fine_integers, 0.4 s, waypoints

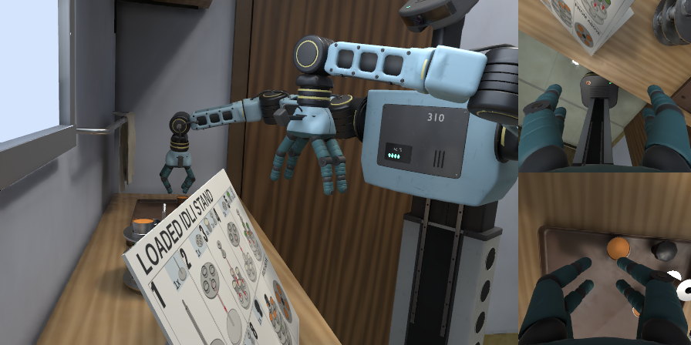R 243 -768 75, -7 -16 -98, -91 41 0, 33, tips 19 -25 131, 19 25 131, -19 25 131, -19 -24 131. L 408 -58 246, 0 0 -100, 0 -100 0, 112, tips 19 66 131, 19 -66 131, -19 -66 131, -19 66 131. Base. Camera 1002 455 386, -67 -72 -17, -74 67 7
24329,-76751,7533,16246,-25057,1477,3334,1899,-2493,13066,1857,2462,13079,-1857,2469,13114,-1857,-2441,13123,40759,-5824,24588,-31403,-1,36,11170,1857,6610,13105,1857,-6606,13105,-1857,-6606,13105,-1857,6613,13102,0,0,0

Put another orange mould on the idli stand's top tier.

20787,-78812,6106,16078,-25071,1519,3344,1897,-2428,13073,1857,2428,13098,-1857,2500,13121,-1857,-2470,13129,40773,-5833,24581,-31401,-1,35,11170,1857,6610,13104,1857,-6606,13105,-1857,-6606,13105,-1857,6613,13102,0,13,2
